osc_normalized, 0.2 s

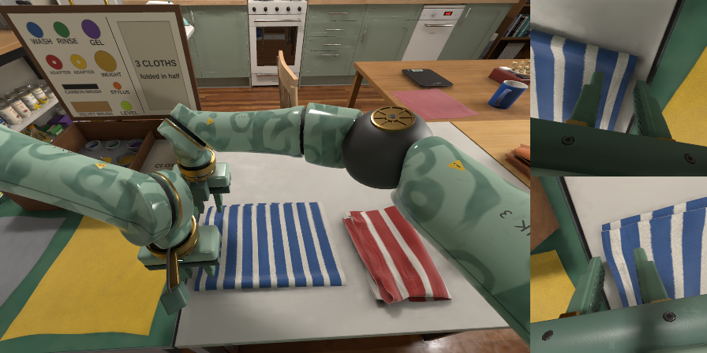R 521 129 802, 0 1 -100, 6 -100 -1, 32. L 375 124 802, 1 -4 -100, -6 100 -4, 32. Base. Head 0 46. Camera 220 0 1216, 70 0 -72, 0 -100 0

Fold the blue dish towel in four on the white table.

[-0.004, 0.006, -0.061, -0.010, 0.001, -0.001, 0.42, 0.004, 0.002, -0.062, 0.000, 0.000, 0.000, 0.42, 0.000, 0.000, 0.000, 0.000, 0.000]
